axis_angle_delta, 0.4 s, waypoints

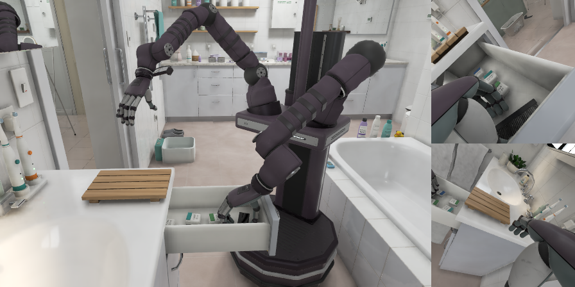R 657 -278 254, 0 0 -100, 89 45 0, 114, tips 15 -48 120, 21 134 123, 4 134 123, -13 134 119, -31 134 100. L 643 177 14, -1 1 -100, -51 86 1, 46, tips 16 -11 139, 21 -72 140, 4 -72 140, -12 -73 136, -28 -76 121. Camera 1197 576 564, -68 -62 -39, -67 74 0

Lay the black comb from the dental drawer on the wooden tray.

right position: 0.1 0.0 0.0; thumb: 0.0 -0.1 0.0; index: 0.0 0.0 0.0; middle: 0.0 0.1 -0.1; ring: 0.0 0.0 0.0; little: 0.0 0.0 0.0
left position: 0.0 0.1 0.0; rotation: 0.66 0.75 0.05 0.2; gripper: 2.7; thumb: 0.0 -1.4 -0.1; index: 0.0 0.8 -0.1; middle: 0.0 0.4 -0.1; ring: 0.0 0.0 0.0; little: 0.0 0.0 0.0
